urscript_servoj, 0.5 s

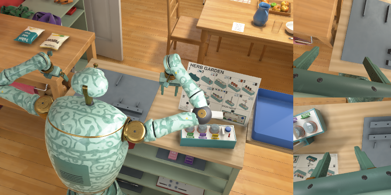R joints 140 65 -89 114 -123 149 163, 412 -317 263, -1 0 -100, -18 98 0, 60. L joints 123 89 -63 144 151 -126 102, 362 332 227, 44 -1 -90, 0 -100 1, 110. Torso joints 200. Base. Camera -713 -537 1391, 67 20 -72, 31 -95 2
servoj([2.4407, 1.1419, -1.5550, 1.9848, -2.1421, 2.6036, 2.8383]) # right
rq_move(116) # right
servoj([2.1462, 1.5456, -1.0957, 2.5127, 2.6279, -2.2045, 1.7764]) # left
rq_move(0) # left
set_torso([0.200])
set_base([0.000, 0.000, 0.0000])

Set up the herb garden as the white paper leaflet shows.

servoj([2.3813, 1.1323, -1.5028, 2.0199, -2.1019, 2.5550, 2.8974]) # right
servoj([2.1460, 1.5465, -1.0957, 2.5128, 2.6271, -2.2029, 1.7749]) # left
set_base([0.000, 0.000, -0.0001])
